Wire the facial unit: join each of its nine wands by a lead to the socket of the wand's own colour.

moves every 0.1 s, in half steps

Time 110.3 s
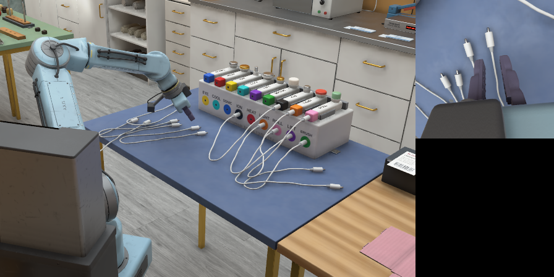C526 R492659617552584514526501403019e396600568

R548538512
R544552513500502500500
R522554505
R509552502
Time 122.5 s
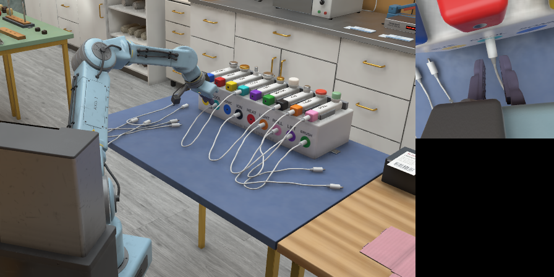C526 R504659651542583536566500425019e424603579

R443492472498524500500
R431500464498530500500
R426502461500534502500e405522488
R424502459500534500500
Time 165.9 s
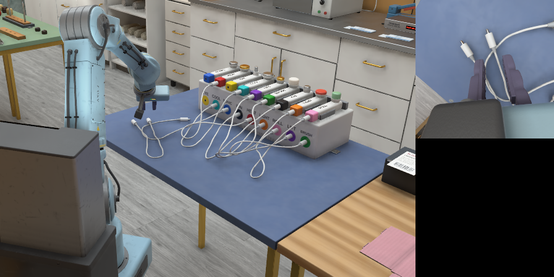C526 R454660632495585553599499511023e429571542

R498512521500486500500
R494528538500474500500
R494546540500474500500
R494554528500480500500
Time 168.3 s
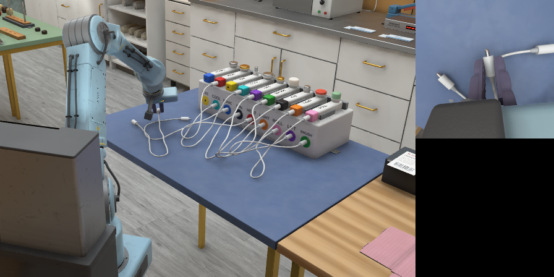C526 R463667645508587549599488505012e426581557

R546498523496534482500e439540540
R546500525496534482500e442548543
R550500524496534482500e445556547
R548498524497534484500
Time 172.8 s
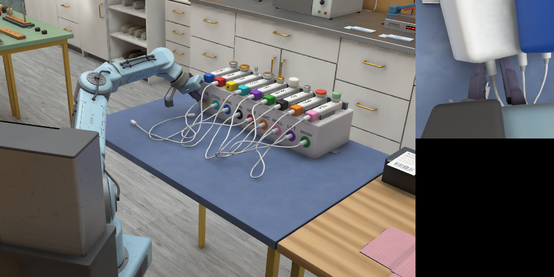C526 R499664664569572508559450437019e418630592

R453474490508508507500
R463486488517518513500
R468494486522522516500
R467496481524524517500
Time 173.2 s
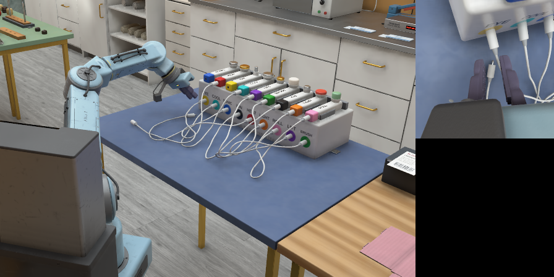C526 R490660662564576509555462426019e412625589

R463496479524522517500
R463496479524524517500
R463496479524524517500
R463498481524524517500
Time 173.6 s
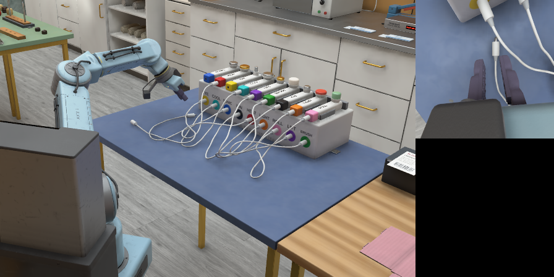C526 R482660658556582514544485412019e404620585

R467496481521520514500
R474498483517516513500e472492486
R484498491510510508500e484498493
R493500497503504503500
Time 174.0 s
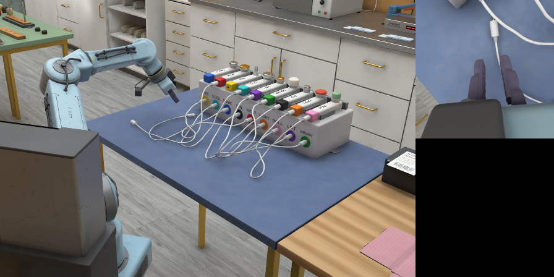C526 R477659654551584518534500406019e399618582

hold
hold
R519526504500502500500
R538552506
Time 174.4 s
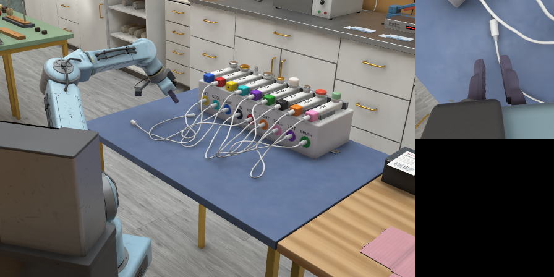C526 R478661654551584518533501406019e400619582

R550562505500502500500
R548552502500502500500
R540540504
R528530506
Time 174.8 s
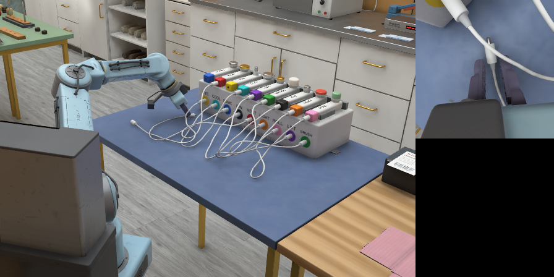C526 R488672655551584517531500405019e406624587

R515514505
R504504501
hold
hold
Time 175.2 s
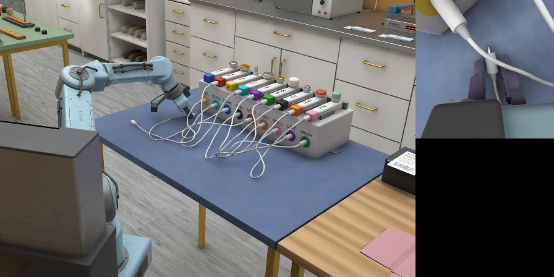C526 R490674656551584517531500405019e407625588

R500500500500500500481
hold
hold
hold
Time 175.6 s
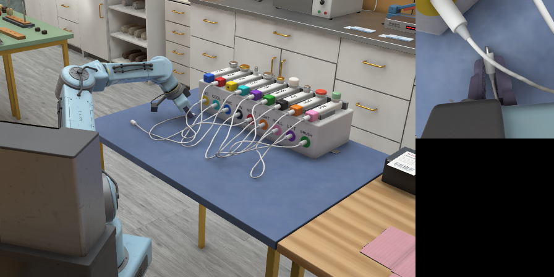C526 R490674656551584517531500405012e407625588

hold
hold
R496498501
R480488500
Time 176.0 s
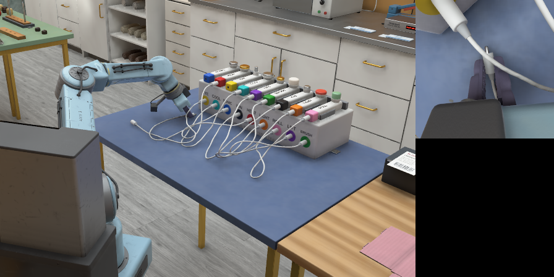C526 R489674656551584517531500405012e407625588

R463472500
R465450499
R480432500500498500500e493474485
R501434506500488500500
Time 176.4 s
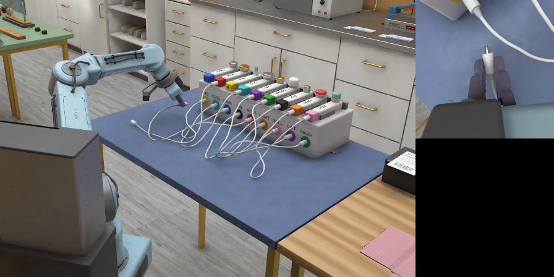C526 R483662656551584518533501406012e404621585

R519444510500478500500
R533450511500470500500
R537450512500466500500
R540454514500466500500
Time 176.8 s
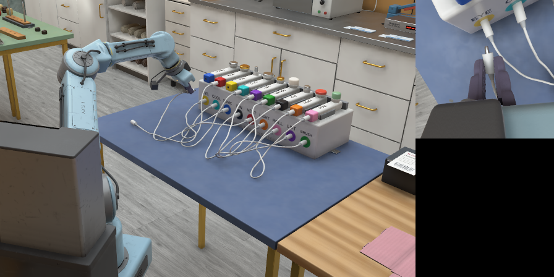C526 R490651659545584528553500415012e412611582

R537456512500468500500
R531462510502472500500
R524470507502480500500
R513484505500490500500
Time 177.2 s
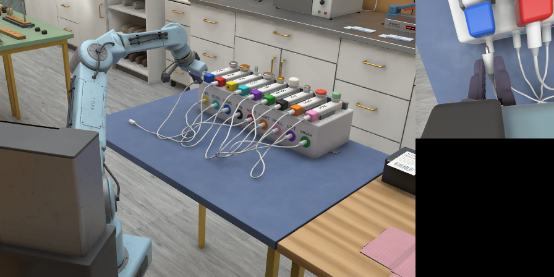C526 R496644661540584537568500427012e422604580

hold
R500500500
hold
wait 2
R505500505
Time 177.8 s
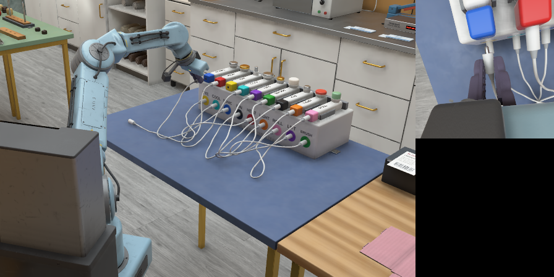C526 R496644661539584537568500427012e423604580

R510502510
R515502513
R516502515
R516500515
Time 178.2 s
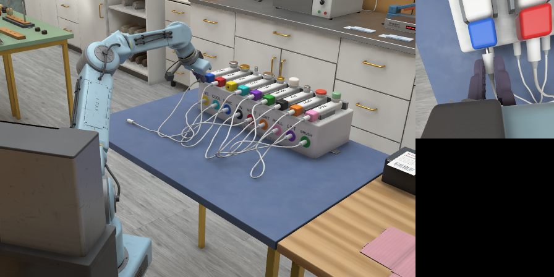C526 R499644663539584536568500427012e427606582

R516500515
R515500513
R510500508502498498500
R507500505
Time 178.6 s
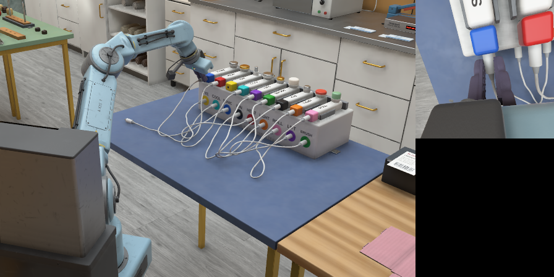C526 R500644664538585536568500427012e430607583

R502500500
R502500498
R500500500
hold
hold
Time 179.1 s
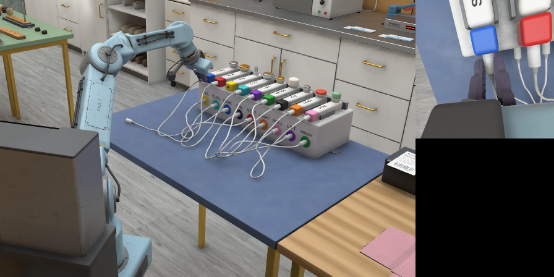C526 R500644664539584537568500427012e428607582

R500500500500500500515
hold
hold
hold
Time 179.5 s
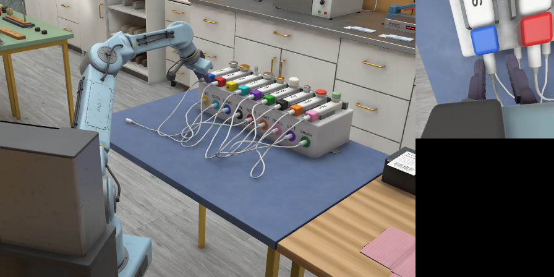C526 R500644664539584537569500427027e428607582

R491490496
R477472487
R465468479500492500500
R460484476500478500500e466460466
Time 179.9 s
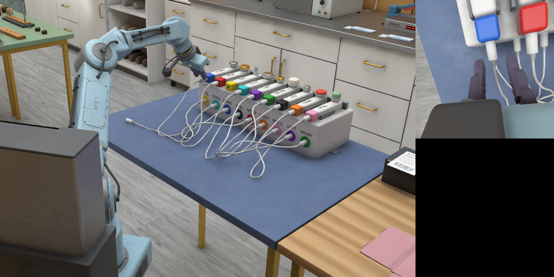C526 R496640662538584538570500429027e425603579

R453502473500468500500e466454458
R444512469500464500500e470448449
R444514467500464500500
R448516468500464500500
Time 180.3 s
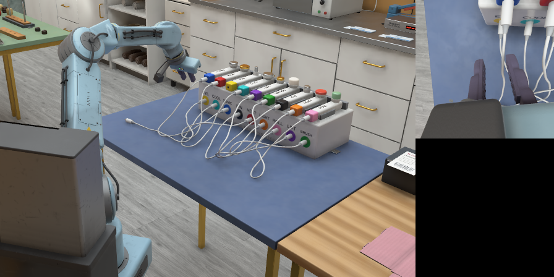C526 R485641655528584546586500449027e419592569

R450518470500462500500
R453518471500464500500
R453520471500464500500
R450522470498464500500
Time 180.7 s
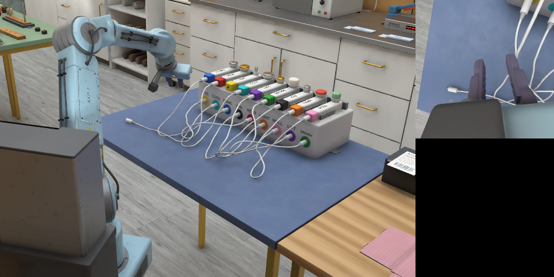C526 R474646649514584552597499474027e420582558

R450522468498464500500
R450522470500464500500
R452522469500464500500e516478470
R450522468500462500500e515482474
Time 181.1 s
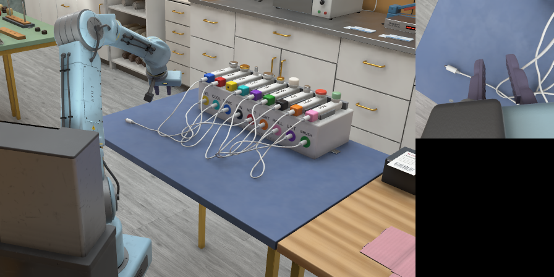C526 R463651642500584554600499501027e424576550

R450522470500462500500
R452520469500464502500
R452522468500464502500
R452522468500464500500
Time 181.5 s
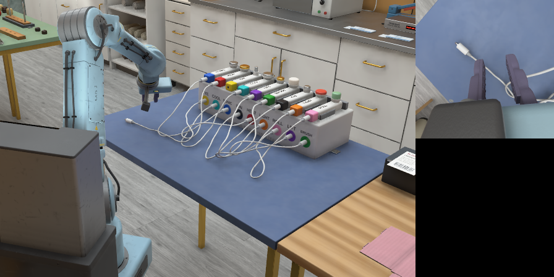C526 R452656636485584552596499529027e428573545

R457520473498466500500
R462518476500470500500
R476512483500480500500
R488504492
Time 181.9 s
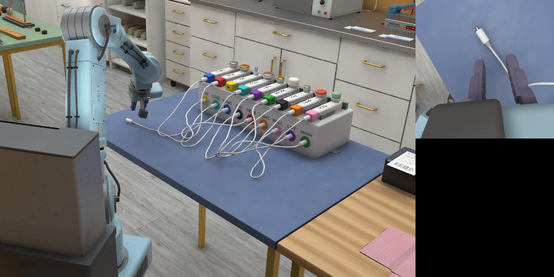C526 R444659630475584547587499549027e430572543

R498502498
R500500500500500500500
R500500500
R488508511500494500500
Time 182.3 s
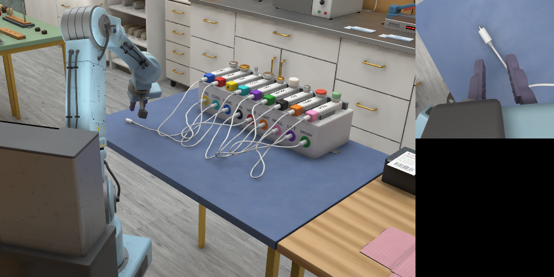C526 R444660630474585547587499550027e430572543

R466524532500482500500
R460542542500480500500
R470554531500484500500
R483554514
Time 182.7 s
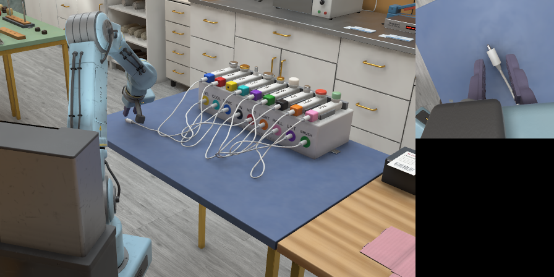C526 R437668637469585543580499560027e429577553

R493550506500498500500e496520529
R498532500
R500514500
hold
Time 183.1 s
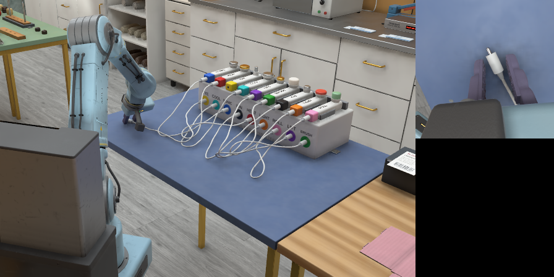C526 R436675638468585543579499561027e429580557

hold
hold
R500500500500500500473
hold
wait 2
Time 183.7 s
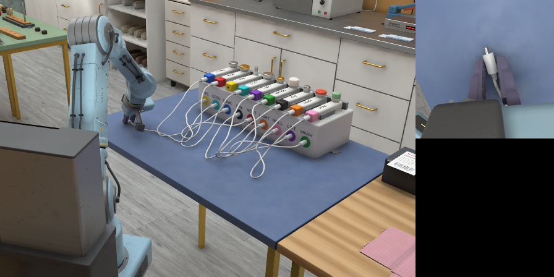C526 R436675638468585543579499561013e429580557

hold
hold
hold
hold
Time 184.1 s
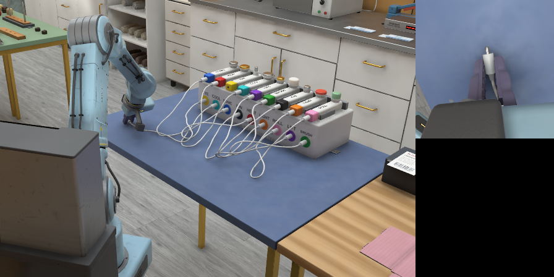C526 R436675638469585543579499561012e429580557

R502486500
R506460499
R514444499500506500500
R522452499500520500500
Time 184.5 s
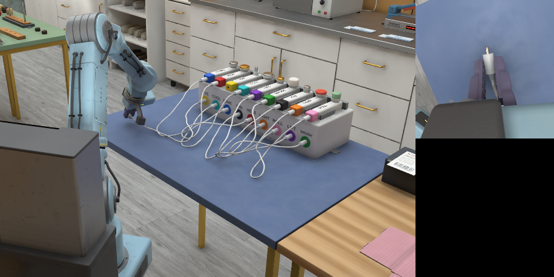C526 R438668638469585543580499560012e429578553

R533460499500530500500
R540464497500536500500
R546462496500538500500
R546462496500538500500
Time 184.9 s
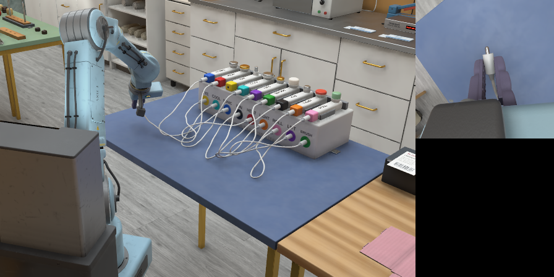C526 R446659637481585550593499537012e427574547

R548462496500538500500
R549464498500538500500
R549466499500538500500e478498493
R549468499500538500500
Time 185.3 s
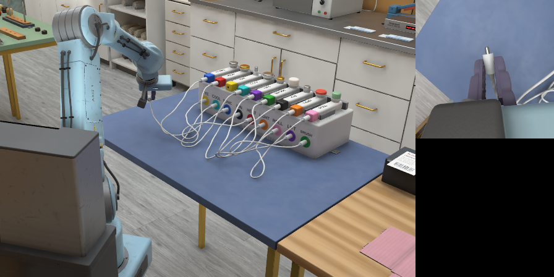C526 R457651636495584554600500509012e424573544

R551470501500536500500
R558472502500538500500
R566474504500538500500
R581474505500538498500
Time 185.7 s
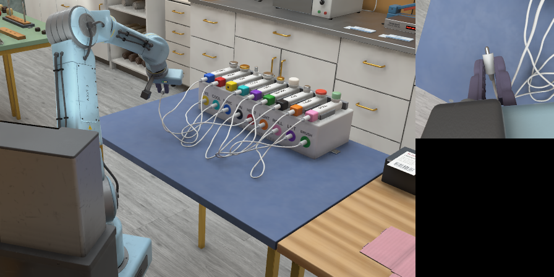C526 R469645636510584553598500481012e421574545

R594478508500538498500
R596484510500538500500e505532552
R594490510500536500500e508536556
R590492511500536500500e513540559
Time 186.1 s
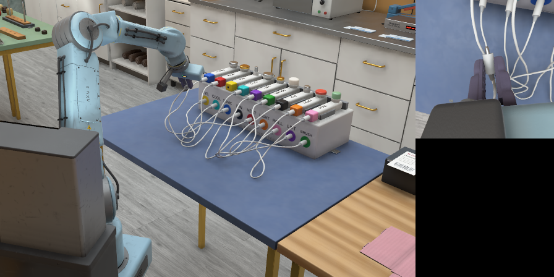C526 R487641638523584548590500457012e422580556

R592500510500538500500
R595510512500536500500
R588518511500530500500
R571518507500526500500
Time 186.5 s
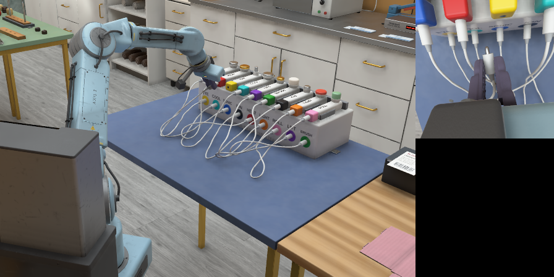C526 R510642640536585539574500433012e428590568

R544512505502518500500
R519506502
hold
hold
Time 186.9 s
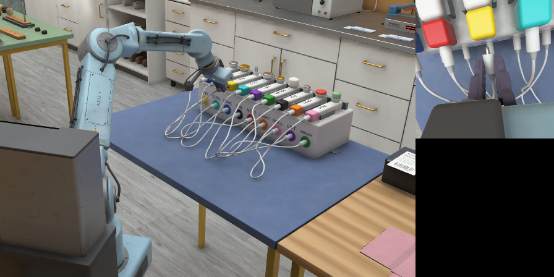C526 R515644641539584537568500427012e431593572

hold
R506500507498500500500
R511502512
R516502515
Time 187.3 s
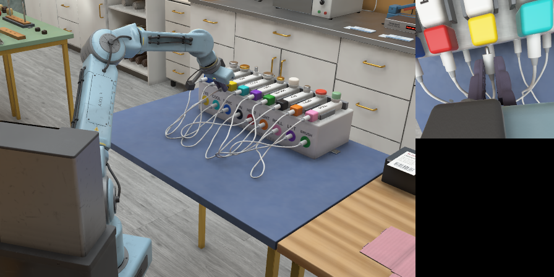C526 R517644642539585536568500427012e432595573

R515500513
R518500515
R518502517
R513502513
